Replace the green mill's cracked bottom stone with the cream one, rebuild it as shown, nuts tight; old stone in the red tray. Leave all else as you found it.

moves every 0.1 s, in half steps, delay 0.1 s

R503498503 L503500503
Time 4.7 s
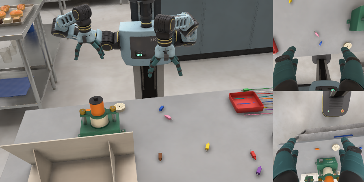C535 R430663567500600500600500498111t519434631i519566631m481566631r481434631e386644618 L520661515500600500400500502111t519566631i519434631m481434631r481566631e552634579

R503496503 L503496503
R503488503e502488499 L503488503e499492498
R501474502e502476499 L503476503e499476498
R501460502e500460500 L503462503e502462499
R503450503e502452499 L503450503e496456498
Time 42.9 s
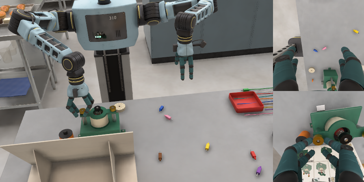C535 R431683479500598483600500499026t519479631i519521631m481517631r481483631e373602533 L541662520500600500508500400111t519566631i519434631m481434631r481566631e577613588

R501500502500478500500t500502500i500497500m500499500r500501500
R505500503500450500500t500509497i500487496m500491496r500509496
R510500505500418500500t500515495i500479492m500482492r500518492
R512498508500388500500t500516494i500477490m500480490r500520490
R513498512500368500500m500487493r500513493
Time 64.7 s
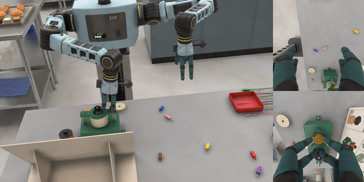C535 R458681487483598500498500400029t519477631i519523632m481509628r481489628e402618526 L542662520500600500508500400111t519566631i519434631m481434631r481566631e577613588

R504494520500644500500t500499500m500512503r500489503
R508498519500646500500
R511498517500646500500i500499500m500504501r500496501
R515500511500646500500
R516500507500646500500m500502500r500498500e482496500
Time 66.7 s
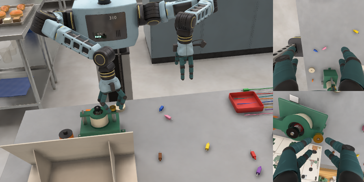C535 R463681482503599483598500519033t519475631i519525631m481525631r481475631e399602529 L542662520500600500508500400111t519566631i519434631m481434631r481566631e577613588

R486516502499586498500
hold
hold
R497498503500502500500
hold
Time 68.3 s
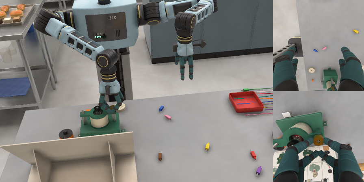C535 R462683482500598483600500500020t519482631i519518631m481506627r481494627e400603529 L541662520500600500508500400111t519566631i519434631m481434631r481566631e577613588

R514498507500388500500
R515498511500368500500
R514498514500358500500
R511498517499354498500
R507498520499354498500
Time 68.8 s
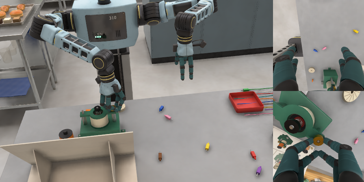C535 R466683484513599489566500575020t519482631i519518631m481506627r481494627e395607527 L541662520500600500508500400111t519566631i519434631m481434631r481566631e577613588

R503498521499354498500
R498498523500352500500
R495498522500352500500
R491498521500352500500
R487498519499354498500
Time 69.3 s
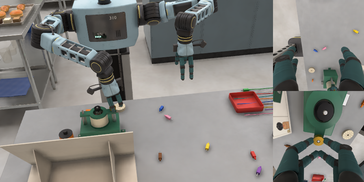C535 R467683488516599507462500593020t519482631i519518631m481506627r481494627e393616526 L542662520500600500508500400111t519566631i519434631m481434631r481566631e577613588

R483498517499354498500
R480498514500352500500
R479498510500352500500e534506503
R477498504500352500500
R479498500500354500500
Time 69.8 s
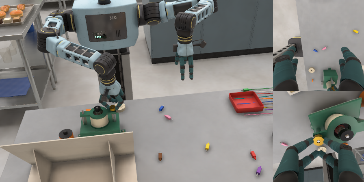C535 R463683491501598518400500508020t519482631i519518631m481506627r481494627e399620525 L542662520500600500508500400111t519566631i519434631m481434631r481566631e577613588

R479498497500354500500
R482498491500354500500
R484498487499352498500
R487498485499352498500
R491498484499354498500
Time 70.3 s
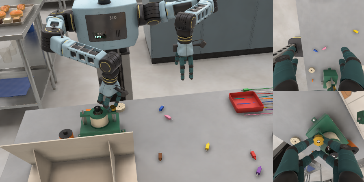C535 R459683489486599509449500414020t519482631i519518631m481506627r481494627e403620526 L541662520500600500508500400111t519566631i519434631m481434631r481566631e577613588

R494498484498366501500
R498498486498384501500
R501498492500422500500
hold
R498498501500488500500
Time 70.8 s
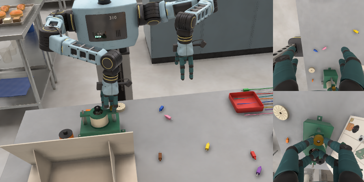C535 R458683485484599495531500405020t519482631i519518631m481506627r481494627e401619525 L542662520500600500508500400111t519566631i519434631m481434631r481566631e577613588

R498498501
hold
Rt500513495i500481492m500492496r500508496
R497498503500506500500t500504499i500493498m500497499r500503499
R498496504500518500500t500499500i500501500m500501500r500499500
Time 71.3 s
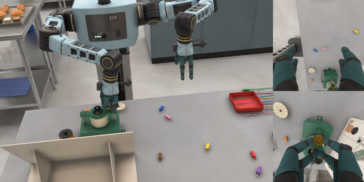C535 R458683485484598494533500406020t519482631i519519631m481506627r481494627e401619525 L542662520500600500508500400111t519566631i519434631m481434631r481566631e577613588

R496488508500552500500t500497500i500503500m500503500r500497500
R496480514500588500500t500496500i500505500m500505500r500495500e514490504
R498480520499620498500t500494500i500506500m500512502r500488502
R503486521500636500500i500503500m500513503r500487503
R504494520500644500500t500499500m500511503r500489503
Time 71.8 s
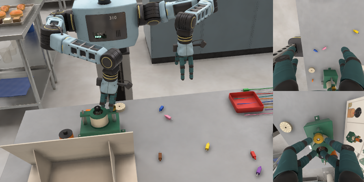C535 R459680488484599505468500405034t519475631i519525631m481516629r481483629e403618526 L542662520500600500508500400111t519566631i519434631m481434631r481566631e577613588

R507498518502646499500m500507502r500493502
R510498515500646500500m500504501r500496501
R515498511500646500500
R518498509500646500500
R520500504500648500500m500501500r500499500e479494500
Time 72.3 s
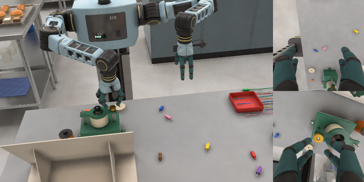C535 R461680491496599517403500475033t519475631i519525631m481523631r481477631e401619526 L541662520500600500508500400111t519566631i519434631m481434631r481566631e577613588

R517500499500648500500m500501500e474488501
R516498494500648500500
R513498491502646499500
R511498488500646497500
R505498485500646497500
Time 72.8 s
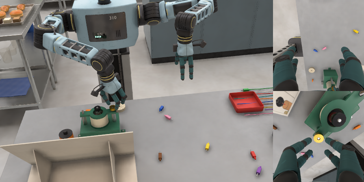C535 R466680489513599511434500575033t519475631i519525631m481524631r481476631e396616526 L542662520500600500508500400111t519566631i519434631m481434631r481566631e577613588

R503498485500646500500
R499498483502648499500
R496498483500648500500e508460509
R491498484500648500500e515458511
R488498486500646500500e524458513
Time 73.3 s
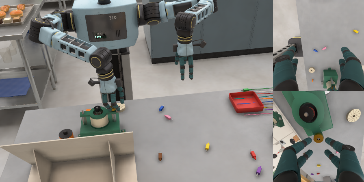C535 R467680485516599493538500592033t519475631i519525631m481524631r481476631e393610527 L542662520500600500508500400111t519566631i519434631m481434631r481566631e577613588

R482498489499646498500
R481502493499646498500
R480510496500640500500
R480518498500626500500
R487516500500584500500
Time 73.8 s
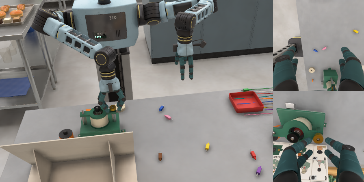C535 R463681482502599483600500509033t519475631i519525631m481524631r481476631e399602529 L542662520500600500508500400111t519566631i519434631m481434631r481566631e577613588

R491508502499544498500
hold
hold
hold
R500498503500496500500t500506500i500493500m500494500r500505500
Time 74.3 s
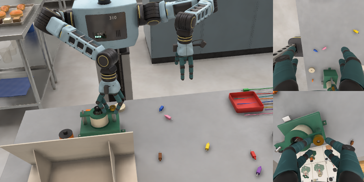C535 R462683482497598483598500481033t519475631i519525631m481524631r481476631e402602530 L541662520500600500508500400111t519566631i519434631m481434631r481566631e577613588

R501498502500494500500t500502500i500497500m500498500r500501500
R498498501500492500500t500507498i500489497m500490498r500510498
R498500501500492500500t500501500i500494500m500495501r500504501
R498500501500492500500i500499500m500496501r500503501
R498498501500492500500m500497501r500503501
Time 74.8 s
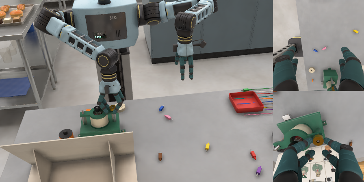C535 R462683482498598483599500485025t519479631i519520631m481517631r481483631e402602530 L542662520500600500508500400111t519566631i519434631m481434631r481566631e577613588

R498498501500486500500t500504499i500493498m500495498r500505499
R501500502500478500500t500511496i500483494m500487494r500513494
R504500502500450500500t500516494i500475489m500480490r500520490
R508498504500418500500t499516494i500475489m500482491r500518491
R512498508500388500500t499516494i500474489
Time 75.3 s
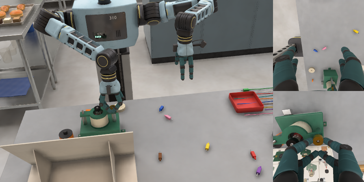C535 R463683482501599483600500506021t519481630i519518631m481505627r481494627e401603529 L542662520500600500508500400111t519566631i519434631m481434631r481566631e577613588

R513498510500368500500
R514498514499358498500
R511498517499354498500t500516494
R506498519499352498500
R503498521500352500500
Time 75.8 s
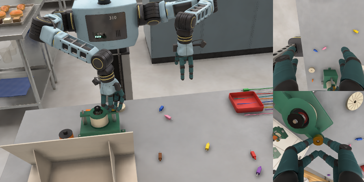C535 R466683485515598492548500588020t519481630i519518631m481505627r481494627e394609527 L541662520500600500508500400111t519566631i519434631m481434631r481566631e577613588

R500498521500352500500
R494498521500354500500
R491498521499354498500
R487498519499352498500
R485498516499352498500e533514498
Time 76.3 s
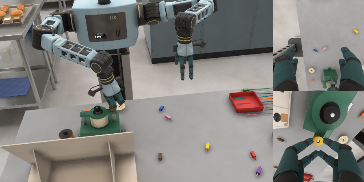C535 R466682489514598510443500582020t519481630i519518631m481505627r481494627e394617525 L542662520500600500508500400111t519566631i519434631m481434631r481566631e577613588

R481498511500352500500
R480498507500352500500
R480498504499352498500
R479498500499354498500
R480498496499354498500
